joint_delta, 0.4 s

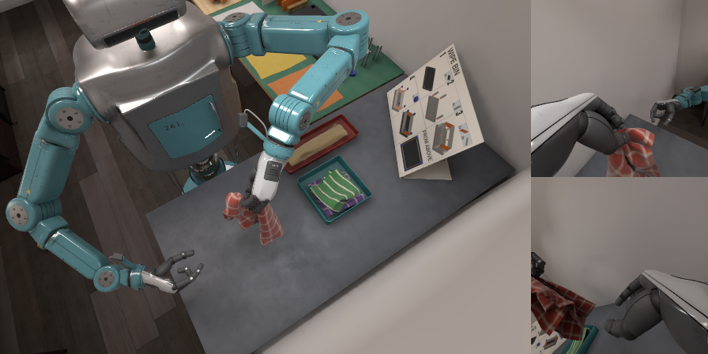R joints 29 54 -44 92 153 -35 -18, 477 -169 975, -15 98 -14, 99 15 1, 17, tips 15 24 124, 15 69 125, 7 43 74. L joints 113 42 -95 110 96 -46 52, 466 26 1154, -20 -42 -88, -87 49 -3, 0, tips 16 -41 123, 21 -55 125, 4 -53 124. Torso joints 333. Base. Camera 719 -42 1781, -40 19 -90, 52 86 -5

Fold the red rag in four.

R500500500500500500500499t501499500i500500500m500500500 Lt503480491i498515493m500506497 B500500500
